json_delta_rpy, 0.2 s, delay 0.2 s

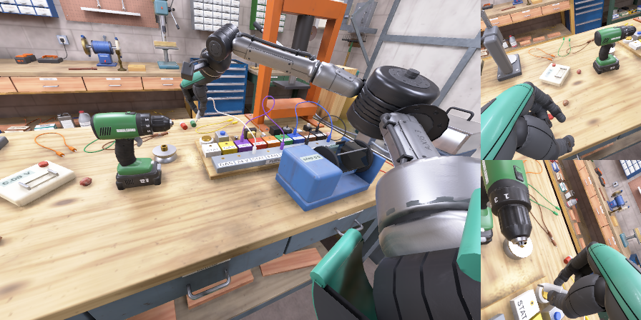R 627 -327 212, 13 -24 -96, 94 33 5, 2, tips 18 34 125, 16 57 126, 7 45 63, -11 43 56, -22 42 51. L 428 297 283, -15 -45 -88, -95 31 0, 11, tips 15 -28 124, 15 -65 125, 6 -43 74, -10 -40 66, -21 -39 60. Base. Head -40 29. Camera 124 -58 418, 61 -56 -56, -63 -77 8

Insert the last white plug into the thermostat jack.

{"right": {"position": {"x": 14.8, "y": -20.2, "z": -12.6}, "rotation": {"roll": -7.3, "pitch": -2.2, "yaw": -1.1}, "grip": 0.00}}
